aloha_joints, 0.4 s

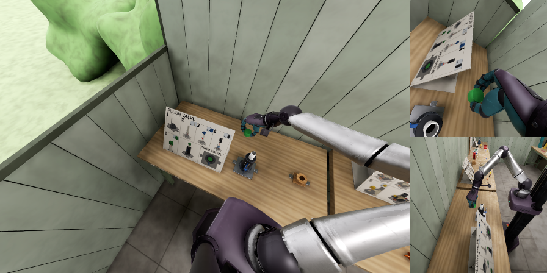R joints 32 57 77 104 -43 36 -27, 467 255 248, 0 0 -100, 18 98 0, 29, tips 15 24 124, 24 68 125, 5 68 125, -10 43 56, -22 41 51. Torso joints 765. Base. Camera 0 195 837, 44 32 -84, 59 -81 0
[0.559, 1.000, 1.336, 1.822, -0.753, 0.631, -0.469, 0.30, 0.015, 0.024, 0.124, 0.024, 0.068, 0.125, 0.005, 0.068, 0.125, -0.010, 0.043, 0.056, -0.022, 0.041, 0.051, 0.765, 0.000, 0.000, 0.000]

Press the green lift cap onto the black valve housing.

[0.836, 0.707, 1.353, 2.149, -0.732, 0.363, -0.148, 0.15, 0.018, 0.049, 0.116, 0.022, 0.054, 0.121, 0.005, 0.056, 0.121, -0.010, 0.043, 0.056, -0.021, 0.041, 0.051, 0.765, 0.000, 0.000, 0.000]
